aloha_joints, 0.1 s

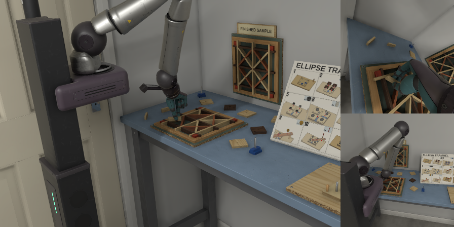R joints 36 64 19 127 -41 -33 -38, 400 24 925, 10 -1 -99, 70 71 7, 3, tips 14 37 124, 24 54 125, 6 56 126, -10 43 56, -22 41 51. Torso joints 888. Base. Camera -475 -1225 1508, 53 78 -35, 81 -58 -8
[0.628, 1.125, 0.339, 2.216, -0.711, -0.569, -0.655, 0.03, 0.014, 0.037, 0.124, 0.024, 0.054, 0.125, 0.006, 0.056, 0.126, -0.010, 0.043, 0.056, -0.022, 0.041, 0.051, 0.888, 0.000, 0.000, 0.000]

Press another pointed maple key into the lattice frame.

[0.744, 1.165, 0.424, 2.158, -0.870, -0.411, -0.522, 0.00, 0.017, 0.053, 0.119, 0.022, 0.047, 0.122, 0.005, 0.047, 0.121, -0.010, 0.044, 0.055, -0.021, 0.041, 0.051, 0.888, 0.000, 0.000, 0.000]
